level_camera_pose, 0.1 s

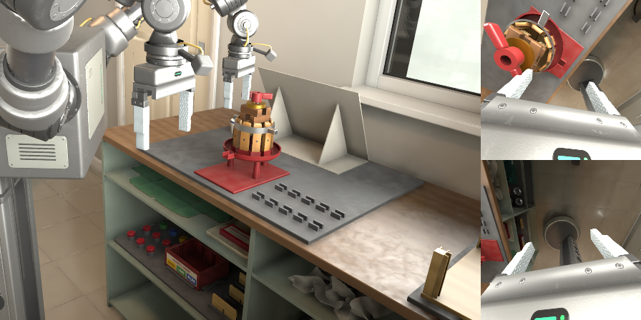R -110 271 767, 0 100 0, -47 0 -88, 110. L 17 339 1281, 1 100 0, -42 0 -91, 106. Base. Camera 598, 3 38 93, 100 -8 0
R473568442500600500453500412110 L504585570501600500458500409106 B500500500

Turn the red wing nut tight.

R472568442500600500453500412110 L506585580500600500457500410106
